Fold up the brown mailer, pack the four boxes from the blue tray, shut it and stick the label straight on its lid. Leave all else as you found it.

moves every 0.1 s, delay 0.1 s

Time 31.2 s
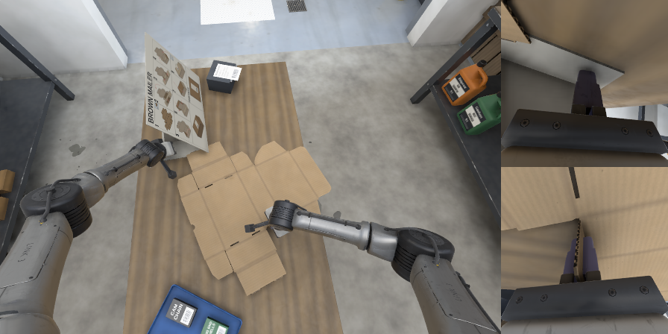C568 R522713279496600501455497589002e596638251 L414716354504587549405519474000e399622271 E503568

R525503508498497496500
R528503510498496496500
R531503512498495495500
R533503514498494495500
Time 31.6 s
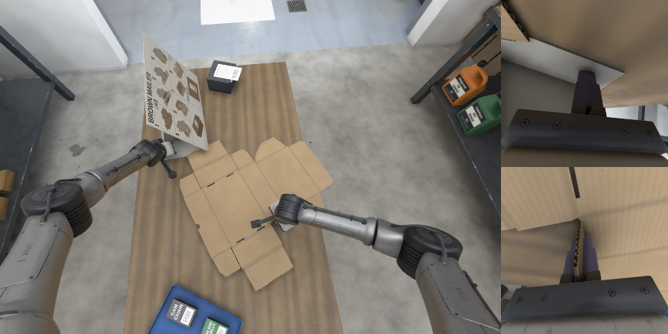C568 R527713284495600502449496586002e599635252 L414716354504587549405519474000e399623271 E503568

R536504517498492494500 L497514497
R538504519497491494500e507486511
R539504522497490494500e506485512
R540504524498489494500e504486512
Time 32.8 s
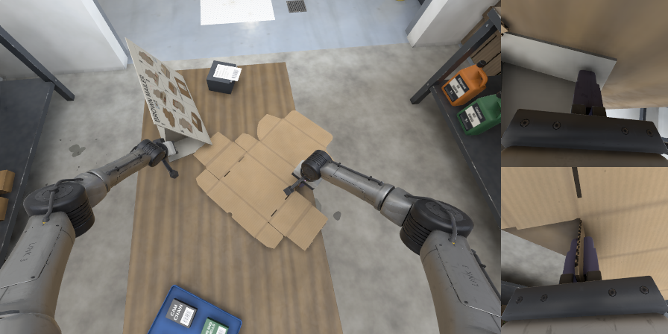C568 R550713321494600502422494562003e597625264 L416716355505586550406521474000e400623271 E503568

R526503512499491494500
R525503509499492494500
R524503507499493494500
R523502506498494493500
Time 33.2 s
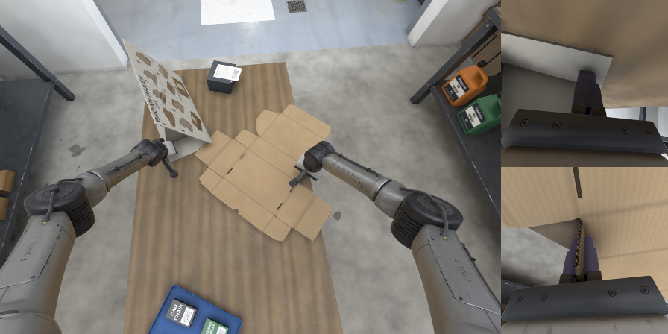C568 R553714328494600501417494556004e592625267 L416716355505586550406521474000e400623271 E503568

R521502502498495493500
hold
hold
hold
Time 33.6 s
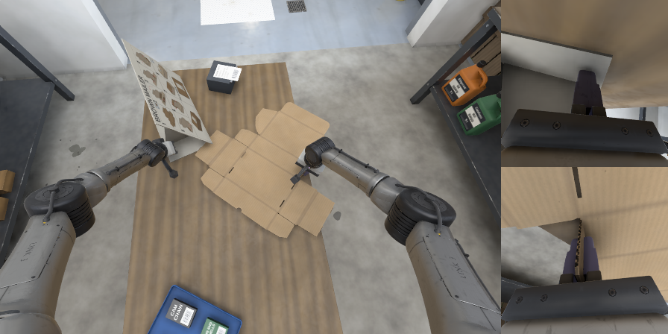C568 R554713331495600501416495554003e590624269 L415716355505586550406520474000e400623271 E503568

hold
hold
hold
hold
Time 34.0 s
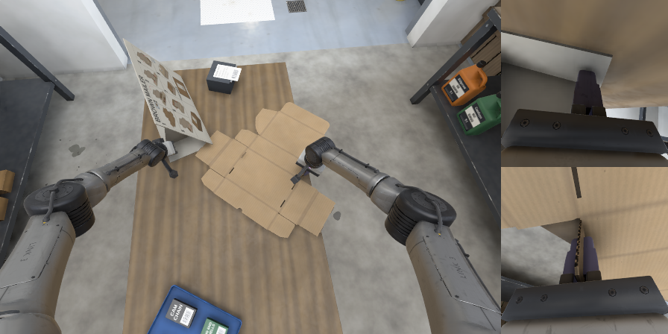C568 R554713331495600501416495554003e590624269 L415716355505586550406520474000e400623271 E503568

hold
hold
hold
hold
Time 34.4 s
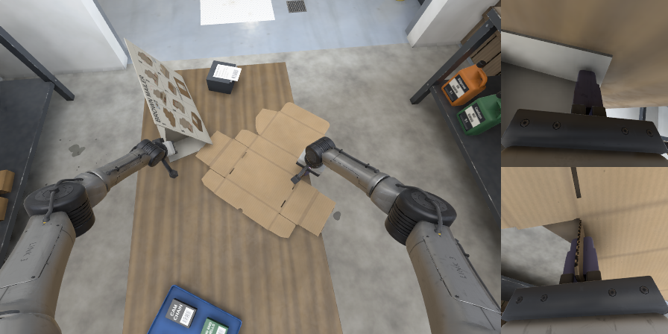C568 R555713331496600501416496554003e590624269 L415716355505586550406520474000e400623271 E503568

hold
hold
hold
hold
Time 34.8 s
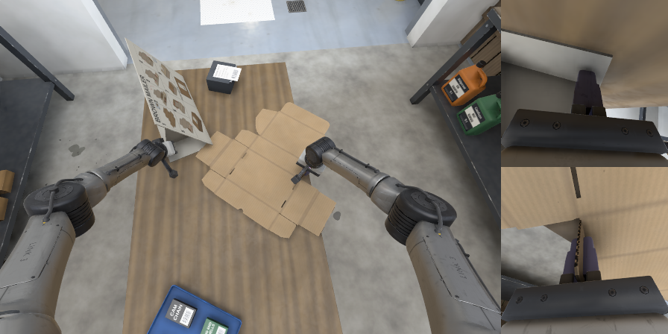C568 R555713331496600501416496554003e590624269 L415716355505586550406520474000e400623271 E503568

hold
hold
hold
hold
hold
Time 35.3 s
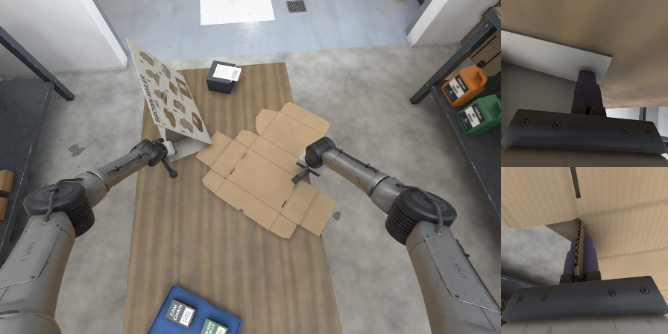C568 R555713331497600501416496554003e590624269 L415716355505586550406520474000e400623271 E503568

R511503494
R507503496499498497500
R501502498499499497500 L493513493
R496502500498501497500e489498507 L493510492
R492501501499502498500 L495505492
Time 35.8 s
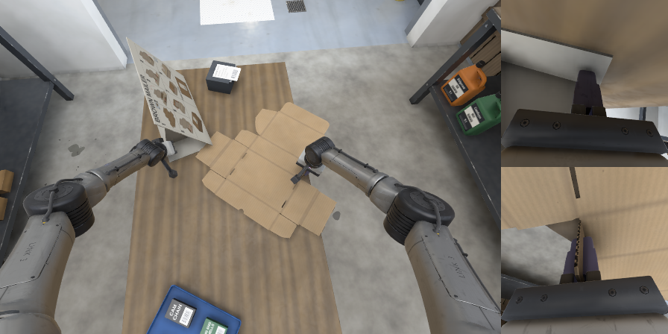C568 R555714332498600501416498554002e588624269 L415716355505586550406520474000e399623271 E503568

R492501501 L497497491
R494501499 L502489492499501502500
R496501497 L506484492498504501500
R496501493500503500500 L505485491496508502500e484484500
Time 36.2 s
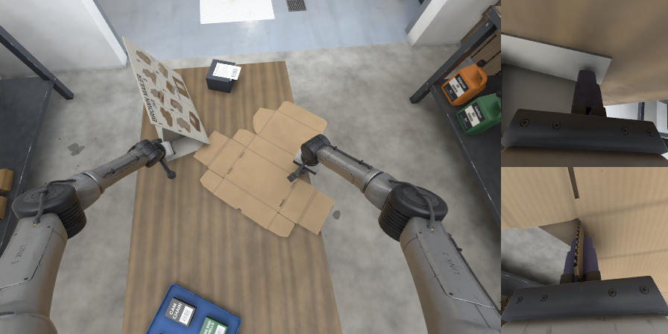C568 R553713332500600500416500555002e586623272 L415714353502587549405517474000e395621270 E503568

R493501486500505500500 L504490484494513504500e485482501
R491501481500506500500 L505494480493517505500
R488501474500506500500 L505496478492518505500
R484501469500507500500 L506496478492519505500
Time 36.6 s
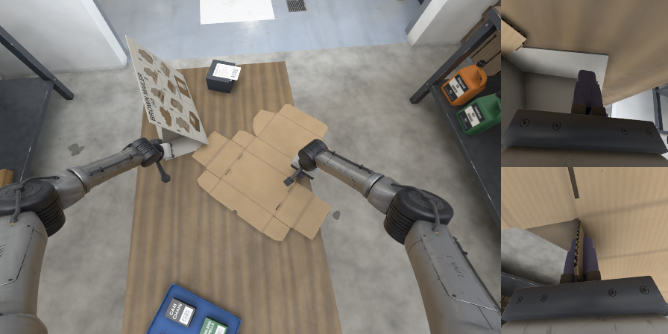C568 R550714327499600500419500559002e589624269 L417709347506591542401511490000e388614270 E503568

R483501467500507500500 L505495478492519505500
R483501468500507500500e510504491 L505495478492518505500
R485501472499506500500e507503493 L506495479492518505500
R488501477499505500500e504504494 L507497481492518506500
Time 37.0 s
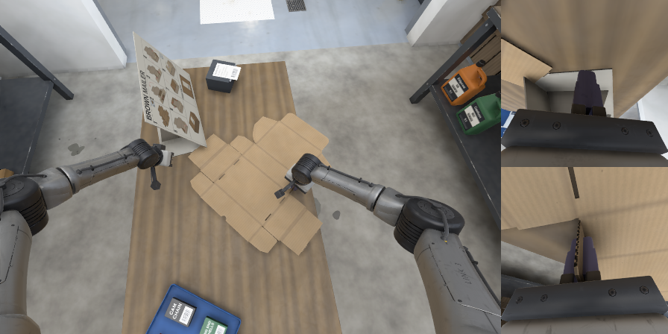C568 R543713313500600500426499567002e595626265 L419706337509595529402504517000e384609269 E503568

R492501483500503500500 L510499484492519506500
R494501489500502500500 L516501487492519505500
R497501495 L519503490492518505500
R499501498500500500518 L519503491493518505500
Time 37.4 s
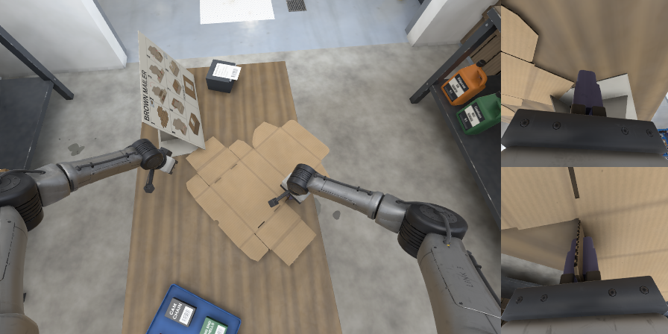C568 R539713306499600500430500571002e596627263 L423706330507599515410499544000e385607271 E503568

L519503492493518505500
L518505492493517505500e519501513
L516511496494513504500
R500499500 L512516500496508502500
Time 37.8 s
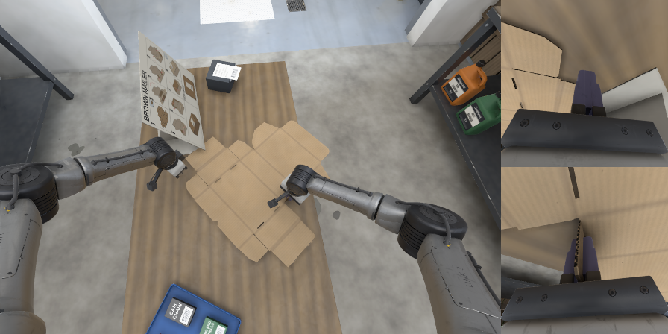C568 R539714305499600500430500571005e596628262 L432707326502600504425499566000e392608276 E503568

R500488500 L508517502
R500476500500500500480 L505513503500501501500
R499463496 L503507502
R498457487e520483501 L501502501500500500500
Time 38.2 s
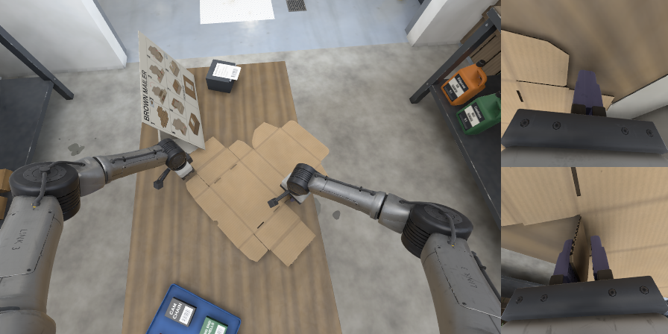C568 R539709305499600500430499571020e599626263 L436714327500600500430500571000e399612279 E503568

R494466469e520488496
R490482453
R484498443
R478507440
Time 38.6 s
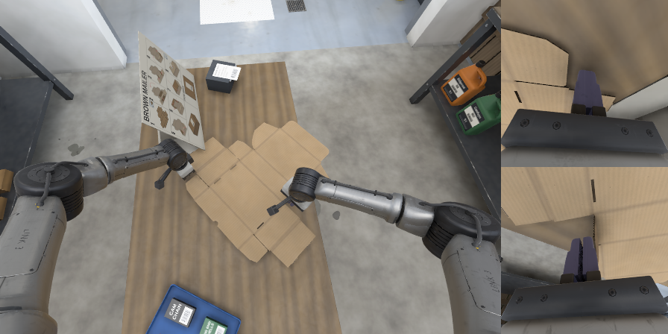C568 R536694293499600500430499571000e607621260 L436714327500600500430500571000e400613278 E503568

R474514441e490521486
R472517443e485523487
R472518445e482526485
R473520446e480527482
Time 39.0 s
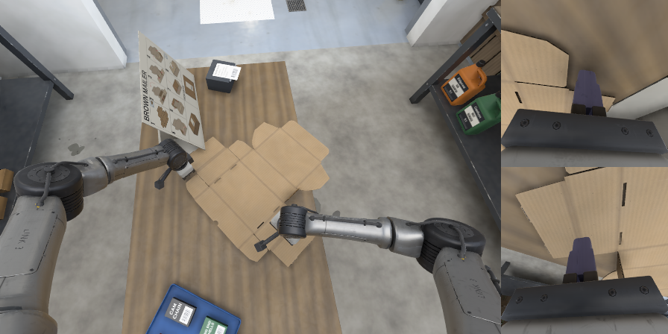C568 R526699268500600500430500571000e604630254 L436714327500600500430500571000e400613279 E503568

R477523455e480525483
R481526467e481521485
R488523481e486514489
R494518492
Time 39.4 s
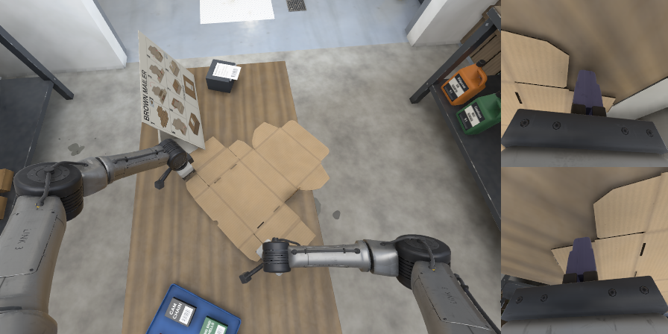C568 R516709249500600500430500571000e595641247 L436714327500600500430500571000e400613279 E503568

R499510498
hold
R500500500
hold
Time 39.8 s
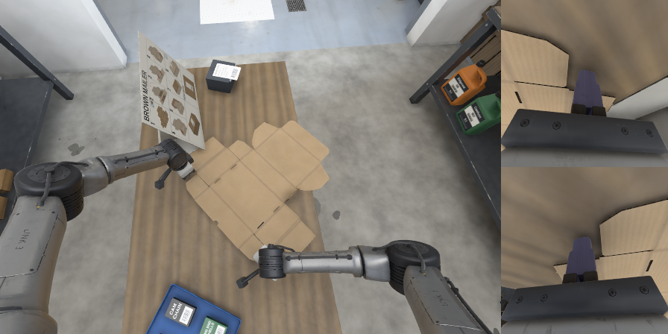C568 R515714246500600500430500571000e593643245 L436714327500600500430500571000e400613279 E503568

hold
R501500499 L501501499 B501500501
R502500497500501500500 L503501498 B503500503
R503500494 L506500497500501500500 B505501505
R503500492500501500500 L507499496500502500500 B507502506
R503500490500502500500 L507499495500502500500 B509501508
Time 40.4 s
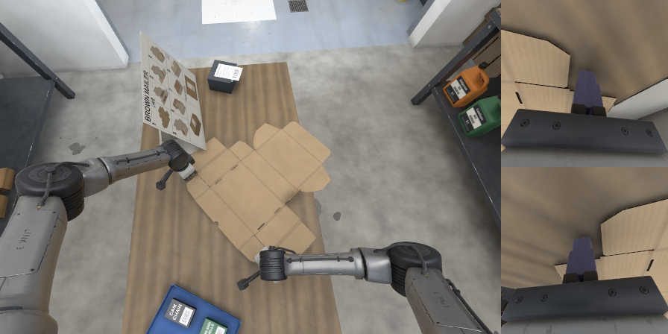C568 R516714245499600500430500572000e594643243 L438714326500600500431500572000e400613278 E503568

R504500488500502500500 L510500493500502500500 B511501510
R506500487500502500500 L513501492500502500500 B512502512
R503500485500503500500 L511500491500502500500 B514502513
R504500484500503500500e504502493 L511500491500503500500 B515502513
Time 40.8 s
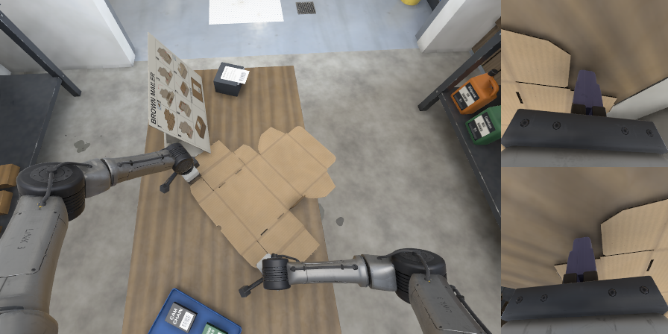C568 R518714239499600500433500574000e596644239 L442714323500600500433500574000e401613279 E503568

R506500483500503500500 L513500490500503500500 B515502513
R505500483500503500500 L514500489500503500500 B516501514
R504500481499503500500 L513500488500503500500 B516501515
R504500482500502500500 L513500489500503500500e504499503 B516502515
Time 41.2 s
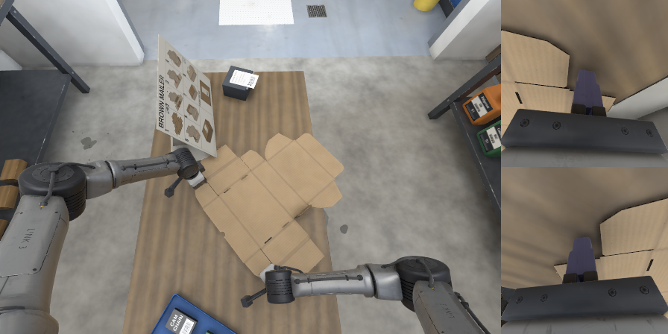C568 R520714232499600500436500577000e598645235 L448714318500600500436500577000e401613279 E503568

R502501483500502500500 L510500490500502500500 B515501514
R502501483500503500500 L510500490500502500500 B514500513
R504500484500503500500 L511501490499503500500 B513501513
R502500485500502500500e502501494 L510500490 B513501512
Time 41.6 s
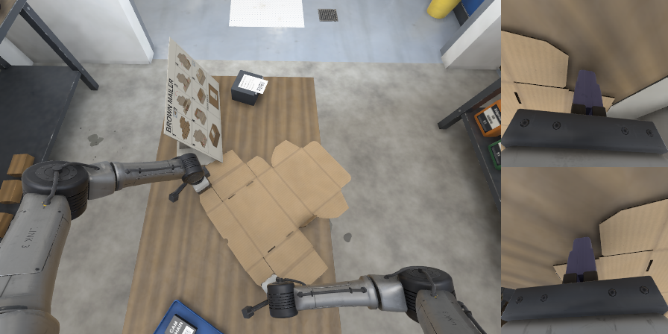C568 R521714224499600500439500580000e600646230 L452714314500600500439500579000e402613279 E503568

R500500488500502500500 L506500493500502500500 B511500510
R501500491 L507500495 B509500508
R502500491 L506500494500501500500 B507500506
R500500493500501500500 L503500494500501500500 B505500505
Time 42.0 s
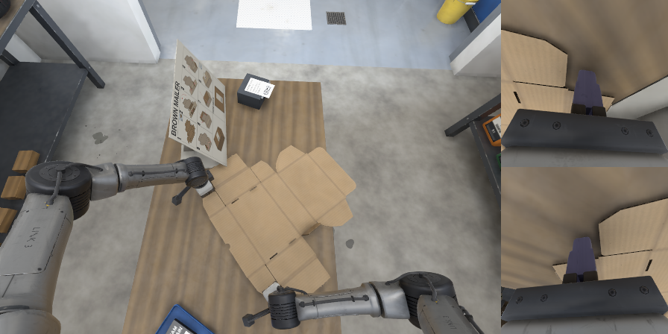C568 R522714219499600500441500581000e600647227 L456714311500600500441500581000e403614279 E503568

R500500497 B503500503
hold
hold
hold
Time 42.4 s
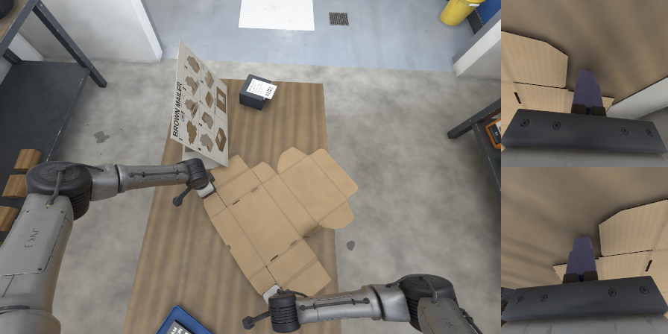C568 R522714218500600500442500581000e600647227 L456714310500600500442500581000e403614280 E503568

hold
R499503499500499500500 L497502497
R498507498 L494506495500499500500
R497510497 L494509495
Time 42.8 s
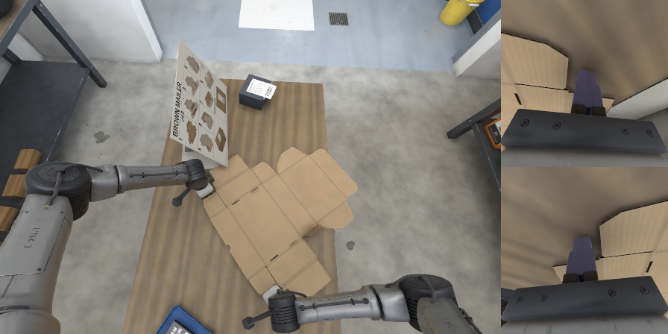C568 R521715218500600500441500581000e600648227 L455715310500600500442500581000e402614279 E503568

R498509499 L498510497
R496506506 L505508495
R494503511 L508504491
R493500509 L507500491
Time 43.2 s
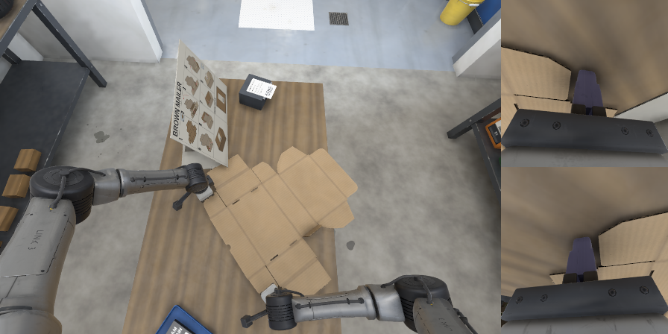C568 R520718219500600500441500581000e598649226 L456718307500600500441500581000e403616278 E503568

R496500505 L504499494
L503495496
L503491495499500498500
R498499503 L504486493495500490500
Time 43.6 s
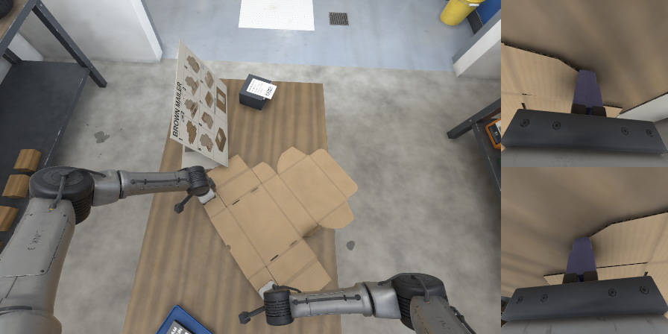C568 R519719220500600500441500581000e597649227 L457717306500600501441499581000e403617278 E503568

L506482490491501481500
L509480486488503474500
L513479482487504471500
L516481478488505473500
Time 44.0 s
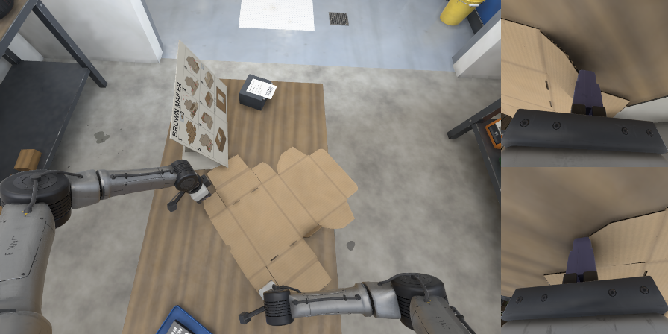C568 R519719220500600499441501581000e597649227 L459709302528595488447526580000e394613275 E503568

L517484476491505477500
R500500501 L518488476495503486500e492504490
L518494474e498500498
R501500499 L519501474501499504500
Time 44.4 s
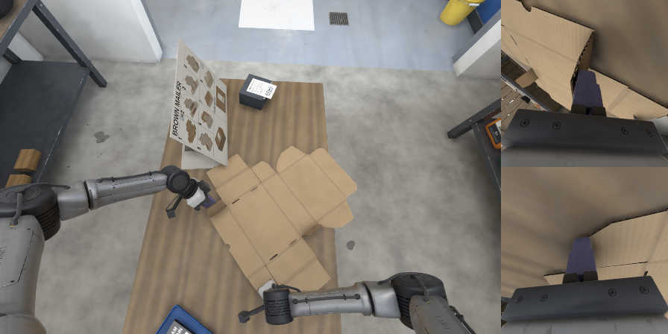C568 R518718221500600500441500581000e597649228 L466703292551583476461547579000e388616268 E503568

L519509474504498510500
R501500499 L517516477506497515500
R501500499 L515521481507496518500
L511521486508496519500
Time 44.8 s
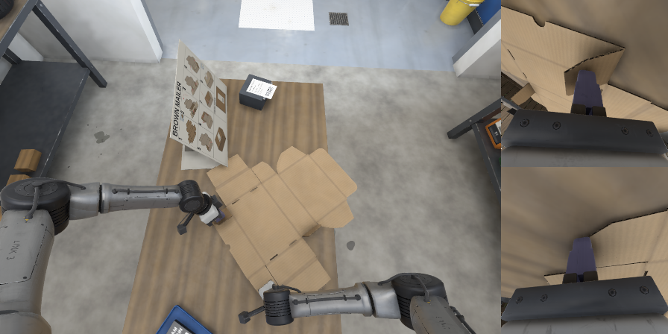C568 R519719221500600500441500581000e597649227 L474708282536592483451534580000e392616271 E503568

L508520490509497519500
L504517495508498517500
L503513498506498514500
R498500503 L501510499503499508500
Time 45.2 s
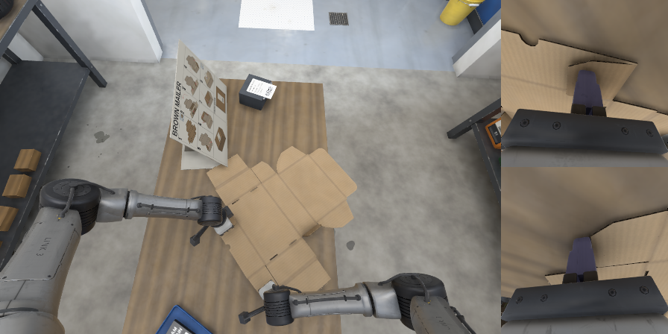C568 R519718220500600500441500581000e597649227 L477715278512599495442511581000e403623273 E503568

R496499506 L500509499
R497495505e498499507
R497490506502500501500 L500508499
R495485508508500506500
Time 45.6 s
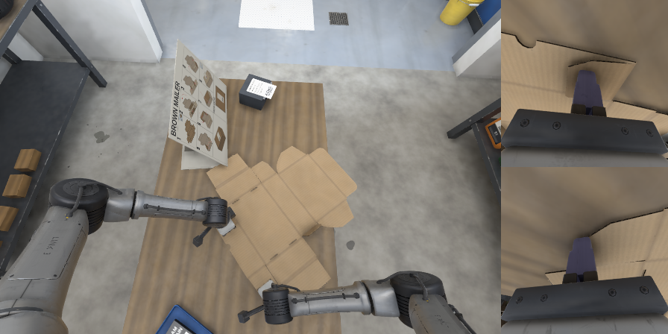C568 R518717221500600499441501581000e596649228 L477716278506600496441507581000e407624274 E503568

R493482511515500511500e514498487
R490480516520500515500e517500473
R486480520523500517500e516500466
R483481525522500516500e510500476
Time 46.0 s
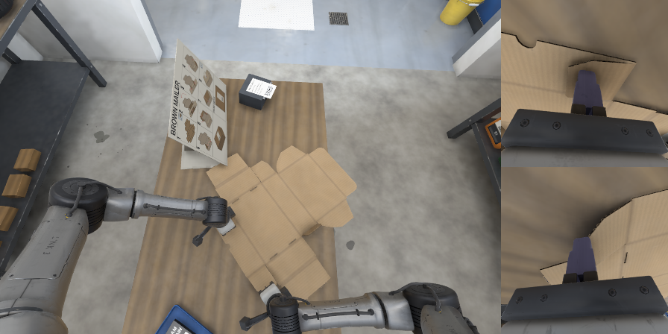C568 R516710223485597520443475578000e602648223 L477716279506600497441506581000e406624274 E503568

R479485529519500514500e502502484
R477491532512500509500e493506492
R482495526503500503500
R482501526497500498500
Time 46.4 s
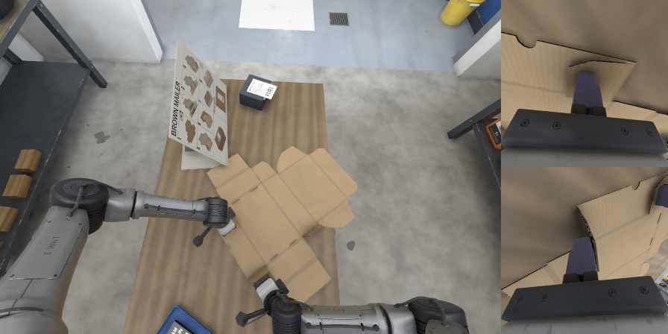C568 R508704235470587540449450570000e603649214 L477716278506600496441507581000e407624274 E503568

R482507526493500495500
R484514522489500492500
R487518518486500490500e470505529
R491519513485500489500
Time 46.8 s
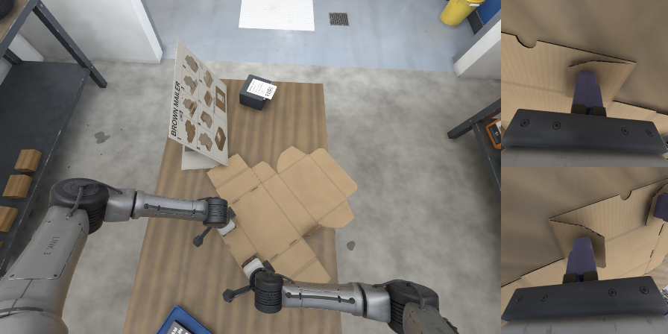C568 R501709245479593529445464576000e593652223 L477716278506600496441507581000e407624274 E503568

R494518509485499489500
R497515504486499491500
R498511503490500493500
R500506500494500496500
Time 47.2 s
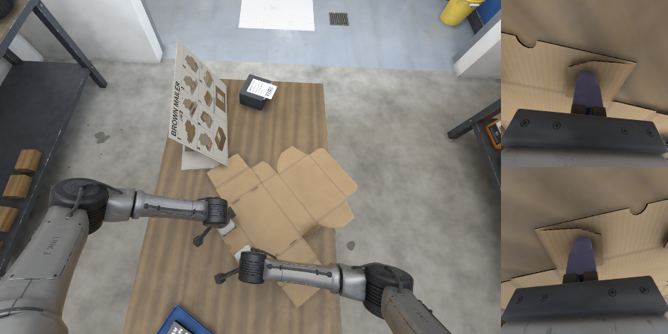C568 R498716249493599509441489580000e581654232 L477716278506600496441507581000e407624274 E503568

hold
R501502499500500500500
hold
hold
hold
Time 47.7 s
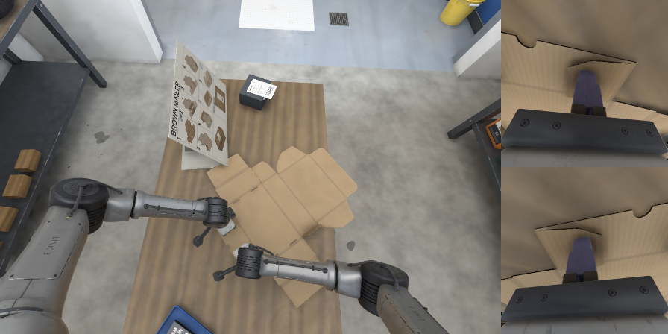C568 R498716249495600506441493580000e579654233 L477716278506600496441507581000e407624274 E503568

hold
hold
hold
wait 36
L500497498501500500500
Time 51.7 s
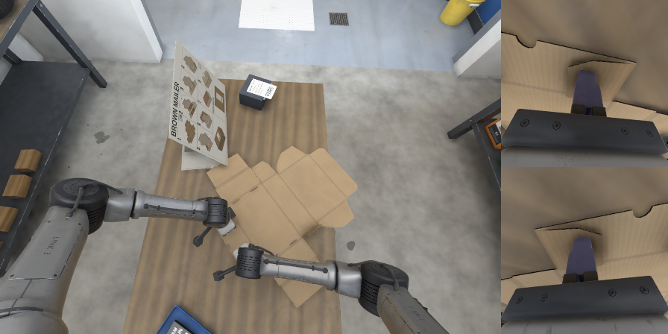C568 R498716249495600506441493580000e579654233 L477716278506600496441507581000e407624274 E503568

R501501499 L500484499501500501500
R501495499 L499464501502500502500e491481509
R501487500499500499500 L497450504503499503500e487474512
R500475501498500499500 L489453510503495502500e481475507
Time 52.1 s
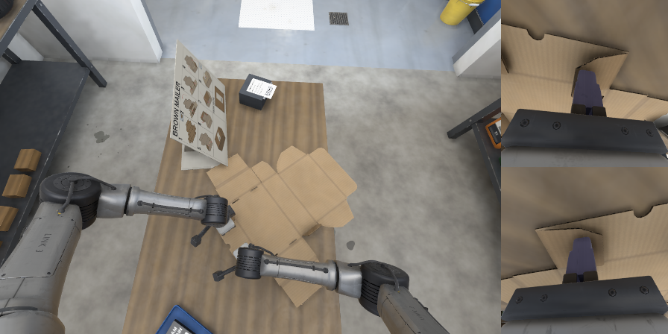C568 R498714249496600505441493580000e579654233 L477705278504600499441503581000e404621276 E503568

R500466501498500498500 L479465518504490500500e472478499
R499462500497500498500 L466480527506484496500e463482488
R499464500497500498500 L458493534508479493500e458486480
R500471500 L456502540509476492500e463490477
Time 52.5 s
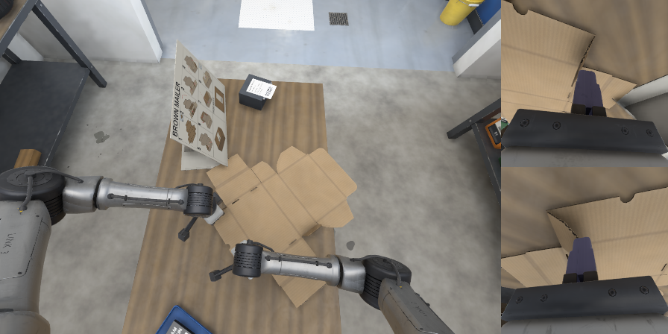C568 R498700249498600502441497581000e580652236 L466692287506600507427499569000e393611276 E503568

R500480500499500499540 L460506545509476491500
R501490500499500499500 L465511547509477491500
R499498502 L467514550509477491500
R493500509 L468516551509477491500
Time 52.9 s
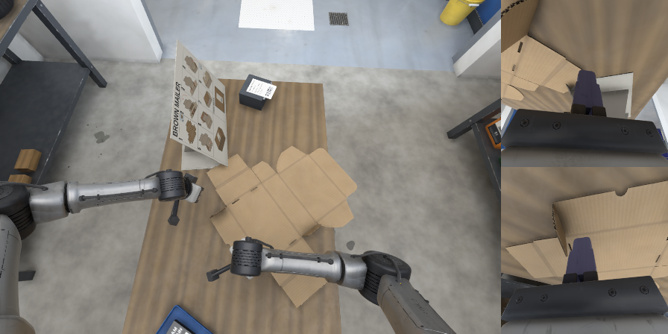C568 R498693249499600500441499581000e579651239 L449696307513596524408502539000e381609267 E503568

R486500518e485498514 L471516550509477492500
R476500531e475496521 L476519546509477492500
R469501542e466494524 L484521541509478492500
R465500546e460491525 L491523534507482493500
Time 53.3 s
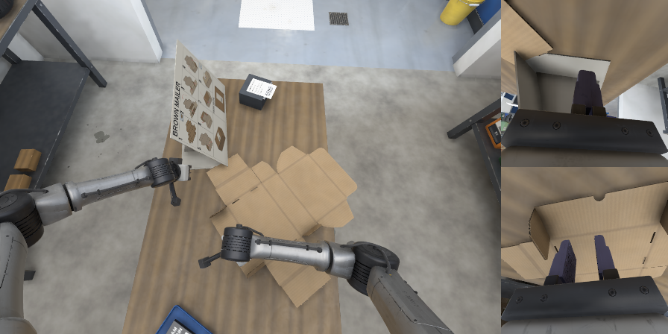C568 R490692259500600500441499581034e573650244 L438703327513591540401511507000e381613263 E503568

R464500547e459488524 L497522529505487495500
R464500547e458486523 L500519523503493497500
R465501545e458484521 L500516517
R472509536 L500514510
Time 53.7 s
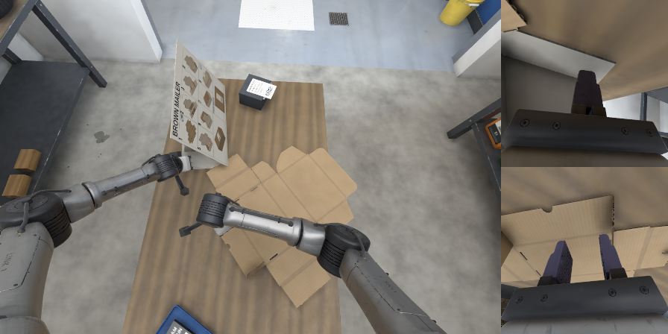C568 R475693279500600500441500581040e555645254 L436712338512587548402518492000e389621265 E503568

R481518525 L500513504
R491528512 L502514499
R498533502 L501513499
R501533498 L501515499
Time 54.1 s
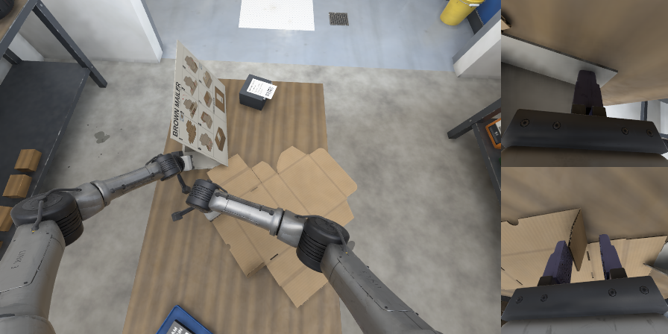C568 R467701289500600500441500581040e542642257 L436716341512587548402518492000e394624266 E503568

R503529498 L501517499
R502521498
R503514498500500500460
R503506499
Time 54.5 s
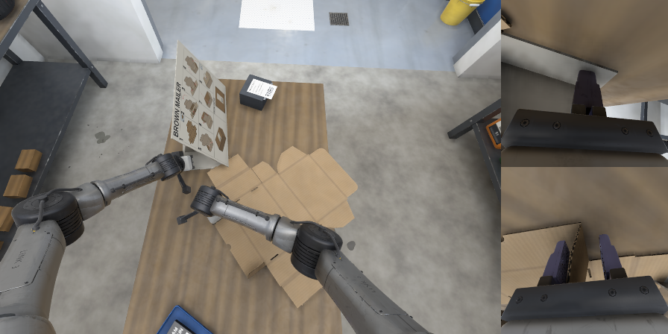C568 R467713288499600500441500581040e539643254 L436716341512587547402518492000e394624266 E503568

R502502499
hold
hold
hold
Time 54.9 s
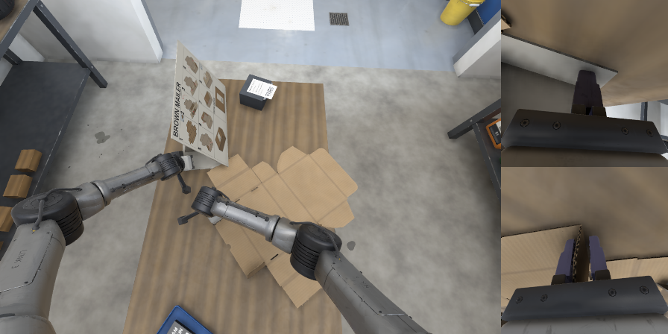C568 R467713288499600500441499581012e538644253 L436716341512587547402518492000e394624266 E503568

hold
hold
hold
hold
L501517498
